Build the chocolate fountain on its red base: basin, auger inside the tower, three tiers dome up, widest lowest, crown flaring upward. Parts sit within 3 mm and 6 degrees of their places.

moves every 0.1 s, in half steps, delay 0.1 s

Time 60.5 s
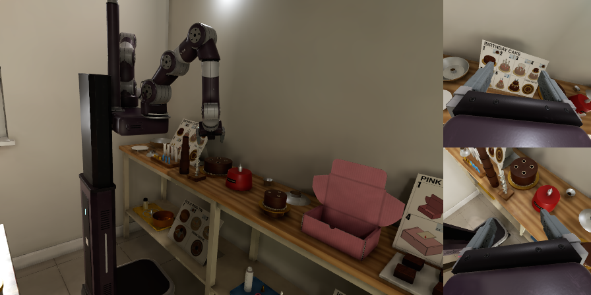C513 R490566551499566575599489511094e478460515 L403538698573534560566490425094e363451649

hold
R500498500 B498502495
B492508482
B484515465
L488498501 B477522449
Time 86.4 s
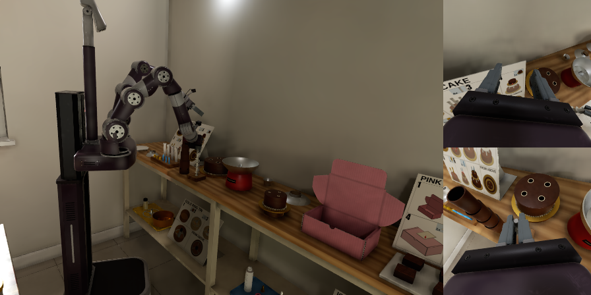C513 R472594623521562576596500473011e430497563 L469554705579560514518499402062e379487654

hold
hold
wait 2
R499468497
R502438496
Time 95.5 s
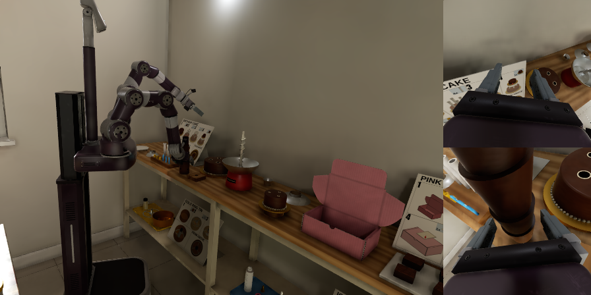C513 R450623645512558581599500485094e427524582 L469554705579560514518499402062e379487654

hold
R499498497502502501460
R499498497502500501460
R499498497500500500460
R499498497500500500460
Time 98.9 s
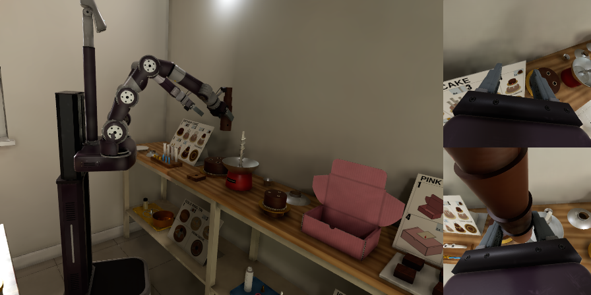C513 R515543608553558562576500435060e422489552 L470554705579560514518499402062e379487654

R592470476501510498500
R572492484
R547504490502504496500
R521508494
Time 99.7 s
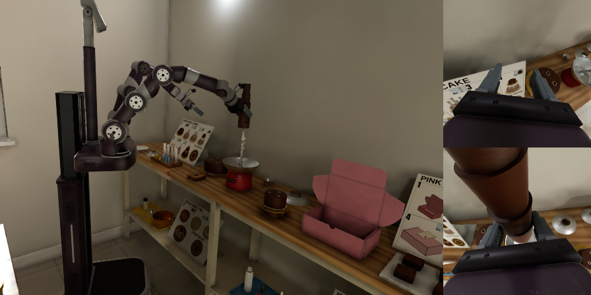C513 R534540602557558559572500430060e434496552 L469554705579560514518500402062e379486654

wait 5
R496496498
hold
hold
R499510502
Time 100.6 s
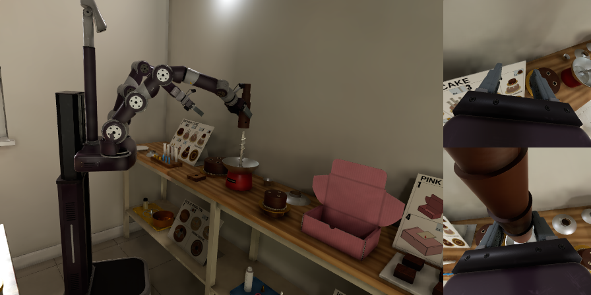C513 R534540603557558559572500430060e434496552 L470554705579560514518499402062e379487654

R503526504
R503540504
R500544500
R497538496
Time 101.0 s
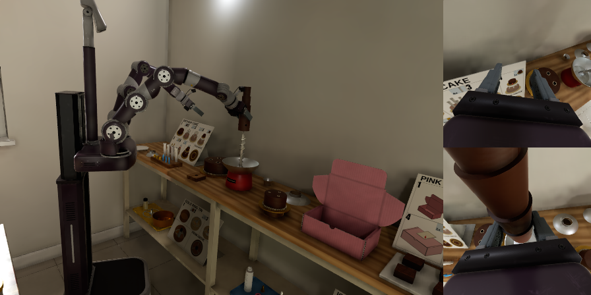C513 R534547604557557559572500430060e436498553 L470554705579560514518499402062e379487654

R497522496
R496512498
R496504498
R496500498
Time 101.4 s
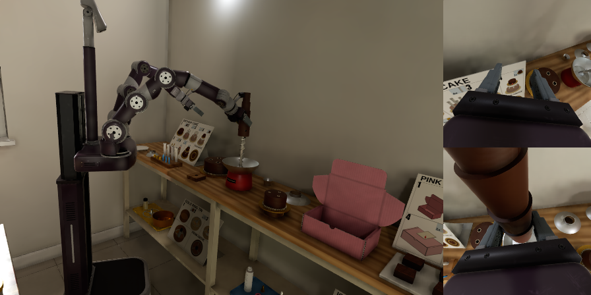C513 R534552603557557559572500430060e436499553 L470554705579560514518500402062e379486654

hold
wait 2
R498498499
R498500499
R498504499
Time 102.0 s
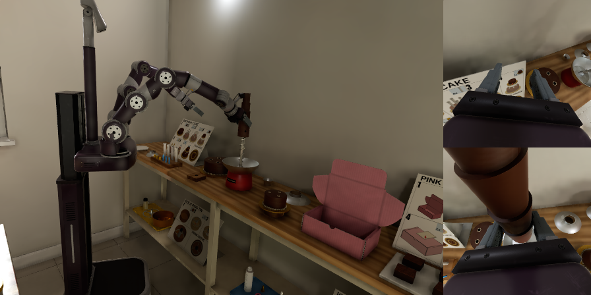C513 R534552603557558559572500430060e436499553 L470554705579560514518499402062e379487654

R499508497
R499508497
R497508496
R496510498
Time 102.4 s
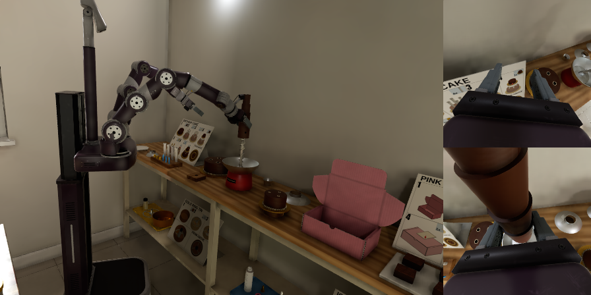C513 R535554603557557559572500431060e437500553 L470554705579560514518499402062e379487654

R496510498
R496508498
R498508499
R498508499
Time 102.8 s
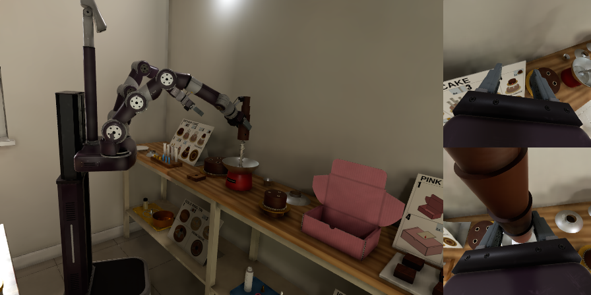C513 R534557603557557559572500430060e438500554 L470554705579560514518499402062e379487654

R496510498
R497508496
R497508496
R496506498
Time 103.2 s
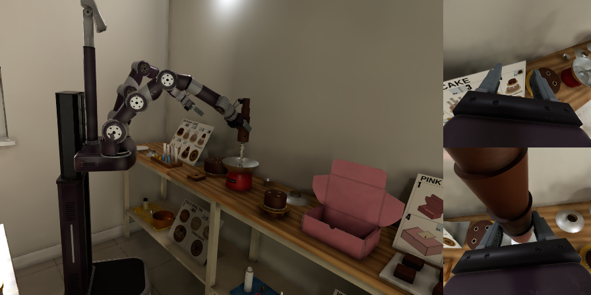C513 R535559603557557559572500431060e438501554 L470554705579560514518499402062e379487654

hold
R498498499
hold
hold
R496508498
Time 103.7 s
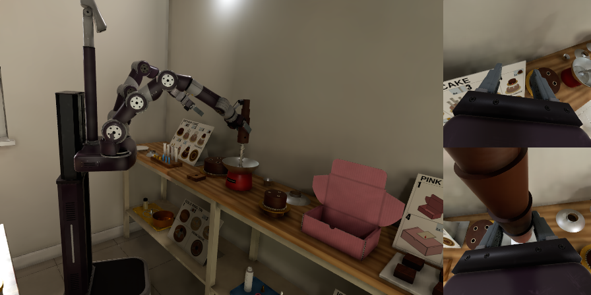C513 R535560603557558559572500431060e439501554 L470554705579560514518499402062e379487654

R496520498
R496530498
R497536496
R497540496
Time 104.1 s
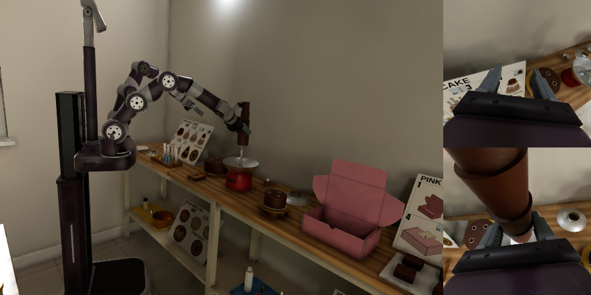C513 R534566603557557559572500431060e440503554 L470554705579560514518499402062e379487654

R496544498
R496546498
R496546498
R497544496
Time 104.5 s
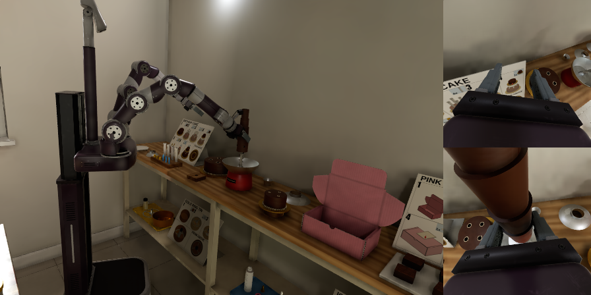C513 R534576603557557559572500431060e443508555 L470554705579560514518499402062e379487654

R497544496
R496544498
R498540499
R498534499
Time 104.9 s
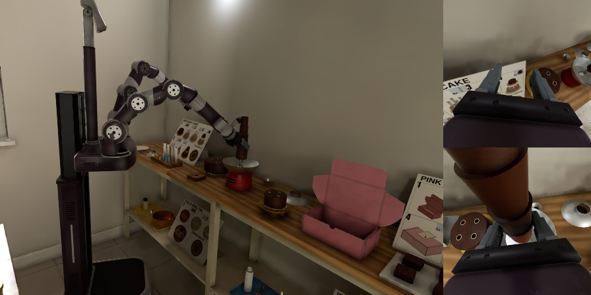C513 R534585603557557559572500431060e446513556 L470554705579560514518500402062e379487654

R496528498
R496522498
R498516499
R498510499
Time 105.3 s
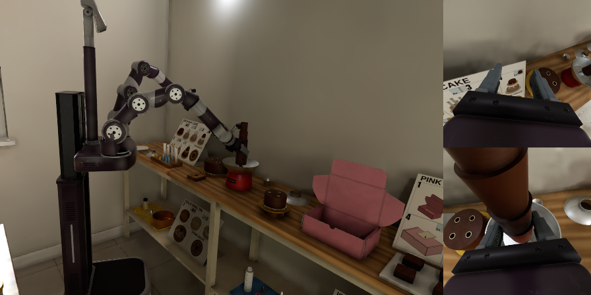C513 R534592603557557559572500431060e448516556 L470554705579560514518499402062e379486654

R496504498
hold
hold
hold
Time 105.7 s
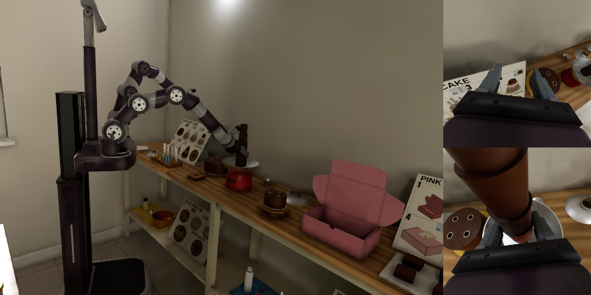C513 R534593603557557559572500431060e448517556 L470554705579560514518499402062e379486654

R498498499
R496502498
R496506498
R496508498
R496510498
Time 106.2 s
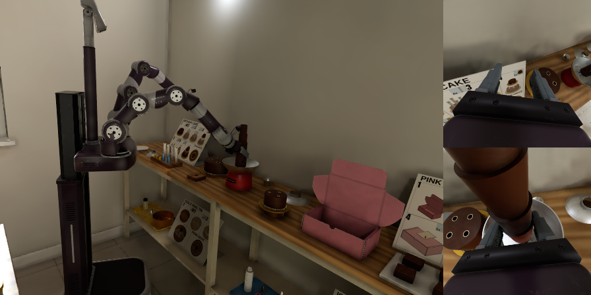C513 R534594603557557559572500431060e448518556 L470554705579560514518499402062e379487654

R496508498
R498508499
R498508499
R498510499
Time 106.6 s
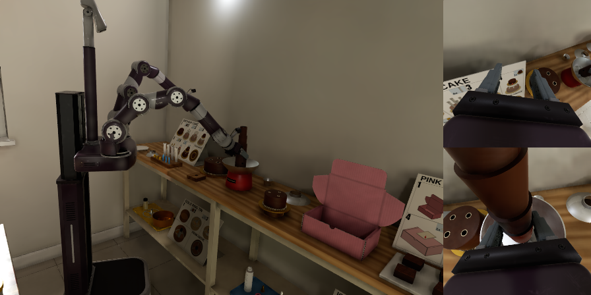C513 R534596603557557559572500431060e449519556 L470554705579560514518499402062e379486654

R496510498
R496510498
R497508496
R499506497
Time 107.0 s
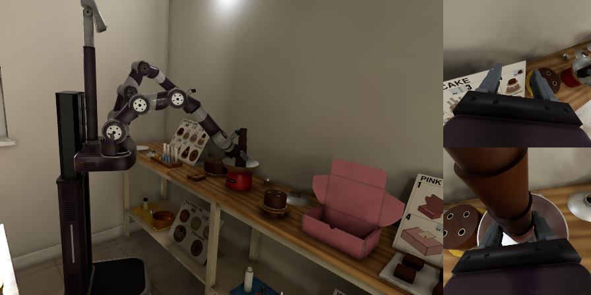C513 R534599603557557559572500431060e449521556 L470554705579560514518499402062e379486654

R498502499
hold
hold
R498500499500500500534
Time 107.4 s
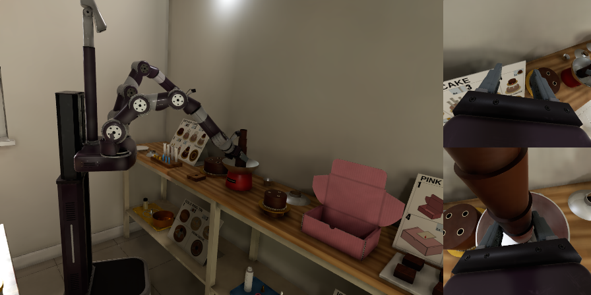C513 R534600603557557559572500431060e450521556 L469554705579560514518500402062e379486654

hold
hold
hold
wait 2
R476486475 L508474506
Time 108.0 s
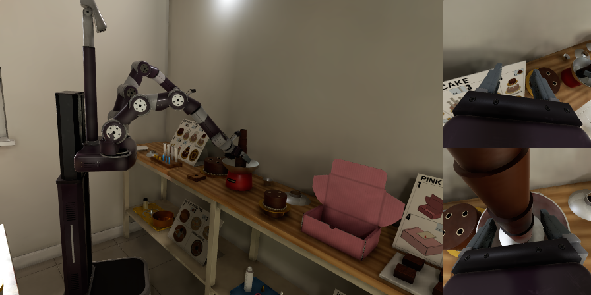C513 R534601603557557559572500431094e450522557 L469554705579560514518499402062e379487654

R456472449e477452473 L517450511e504498502
R446458427499506502500 L515448510502502501500e507496504
R453448419498510504500 L510462507
R466438414497516505500 L507478504
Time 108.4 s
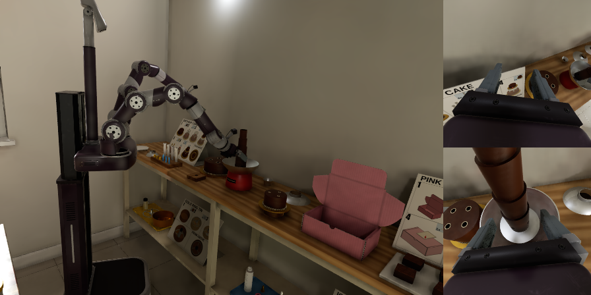C513 R526594593559558557570500428094e442509550 L473546707579560513517500401062e380486654

R482434418497518505500 L504488502
R491446436496514503500 L502494501
R494462457497508501500
R496478476499504502500
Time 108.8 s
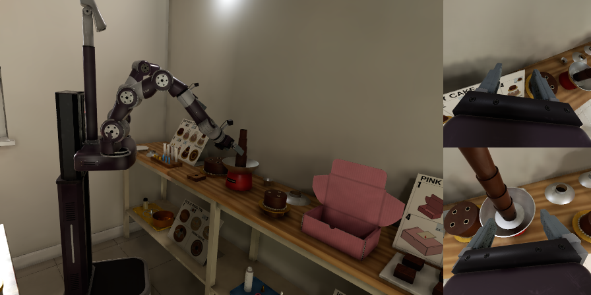C513 R522582578563560550562500422094e434500545 L474544707579560514517500401062e381486655

R497488488
R498496495
hold
hold
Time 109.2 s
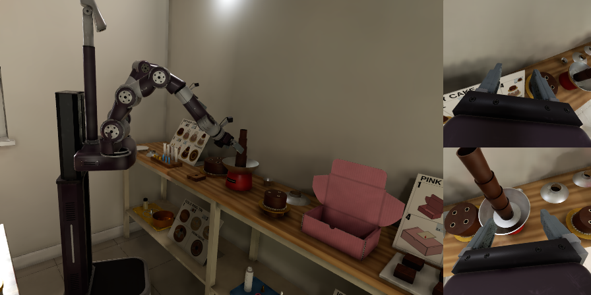C513 R522580576563560549561500421094e434499544 L474544707579560514517500401062e380486655

hold
B501499500
B503495499
B505488499
B508481498
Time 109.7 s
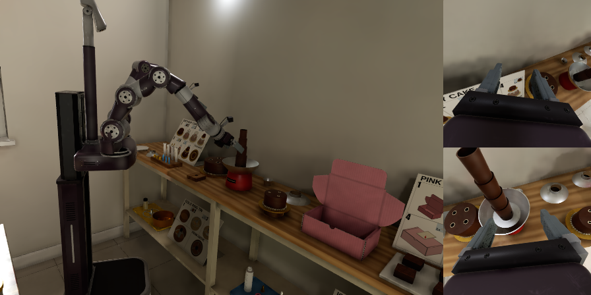C513 R522580575563560549561500421094e434499543 L474544707579560513517500401062e381486654

L502496492 B512475497
B515469497
B517464497
B519458496
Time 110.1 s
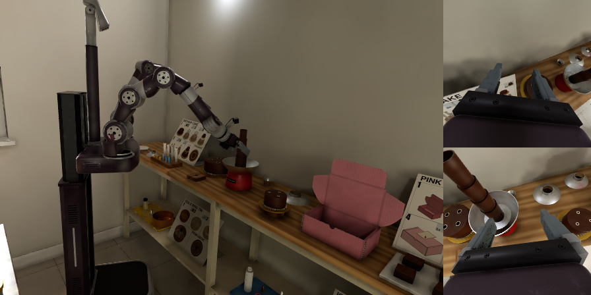C513 R531580564564560548560500420094e444499531 L484544696579560513516500401062e392486643

B522454495
B524449495
B526444494
B528440494
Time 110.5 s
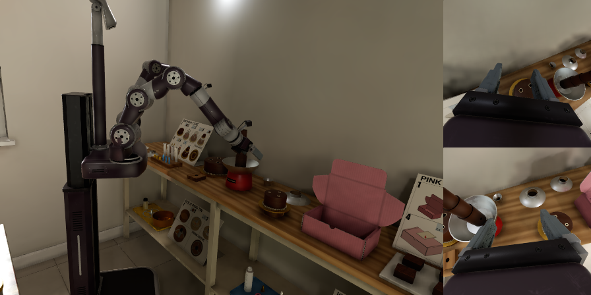C513 R546580546564560547559500419094e460499513 L501544679579560512515500401062e409486625

B529438494
B530436494
B531434493
B532432493
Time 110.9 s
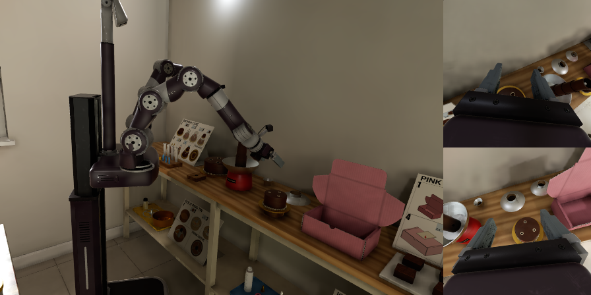C513 R563580524565560546558500419094e473499496 L520544658579560511513500401062e425486609

B532432493
B532432493
B532431493
B531433493
